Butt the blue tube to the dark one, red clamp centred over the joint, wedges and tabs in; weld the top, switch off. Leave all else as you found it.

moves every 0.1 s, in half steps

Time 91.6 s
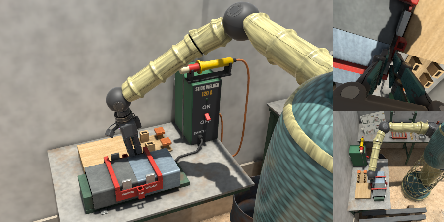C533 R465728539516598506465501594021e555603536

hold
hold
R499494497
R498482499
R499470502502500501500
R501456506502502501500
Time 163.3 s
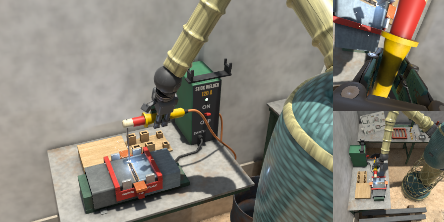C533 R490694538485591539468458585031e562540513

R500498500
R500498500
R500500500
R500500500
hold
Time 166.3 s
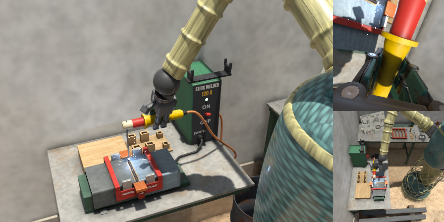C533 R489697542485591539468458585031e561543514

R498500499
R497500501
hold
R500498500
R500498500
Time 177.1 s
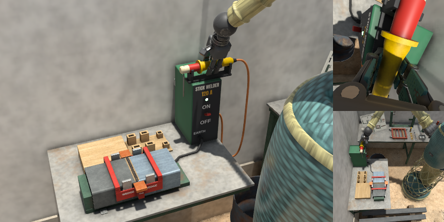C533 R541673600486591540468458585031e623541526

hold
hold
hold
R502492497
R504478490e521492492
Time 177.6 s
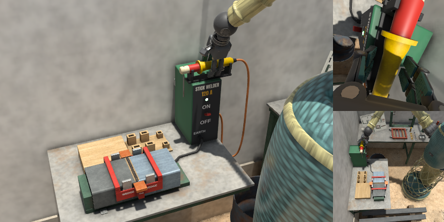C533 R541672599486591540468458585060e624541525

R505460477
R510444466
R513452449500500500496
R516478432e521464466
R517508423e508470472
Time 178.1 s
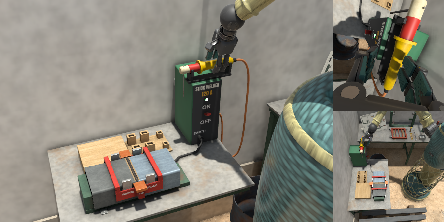C533 R545663586485590540468457585056e631532518

R516532425e491476480
R512552439498500499460e474490496
R507570459498500499460e466512516
R498584480500500500460e468536536
R495594497500500500480e471556550
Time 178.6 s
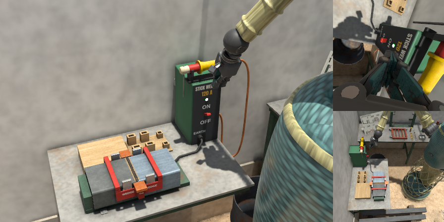C533 R547681575486591540468458585000e624533519

R492596509e475568555
R490590515e481572552
R491584518
R491578522
R491566522
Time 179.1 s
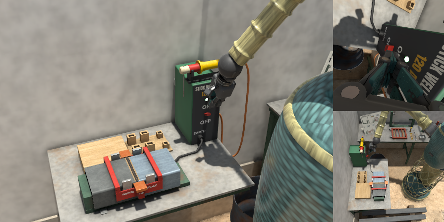C533 R544705580486591539468458585000e617552533

R492548516
R496528510
R498508503
hold
hold
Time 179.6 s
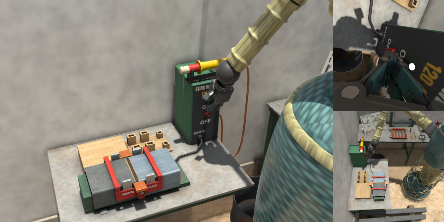C533 R544710582486591540468458585000e615558536

hold
R500512500
R501526498
R501532498
R498530499
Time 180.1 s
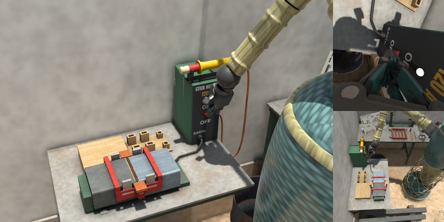C533 R544714581485591539468458585000e616562538

R498532503
R496530507
R497512505
R503490492
R511462471
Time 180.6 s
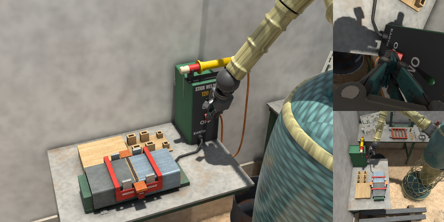C533 R544717580485591539468458585000e616565539

R516444456500500500540
R516434449500500500540
R518428445500500500540
R520426442500500500540e545440462
R520424442500500500537e542440460
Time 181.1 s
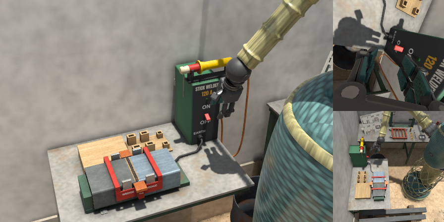C533 R550699566485590540468457585066e628551531

R516438451e527448465
R510458466e514462474
R503482483e504480486
Re499492494
R500500500
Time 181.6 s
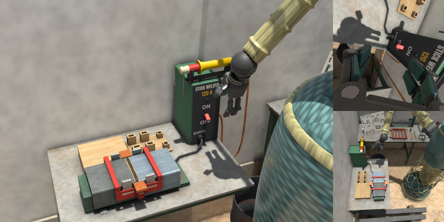C533 R552691560485591540468458585080e633543526

hold
hold
hold
hold
hold
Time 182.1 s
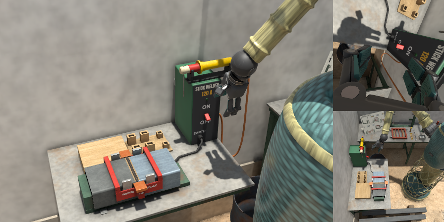C533 R552691560485591540468458585080e632543526

hold
hold
hold
hold
hold
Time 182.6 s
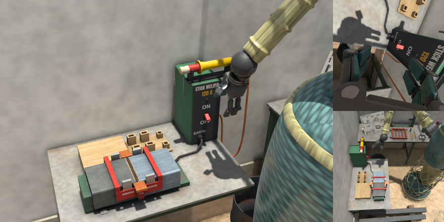C533 R552691560485591540468458585080e632543526

done
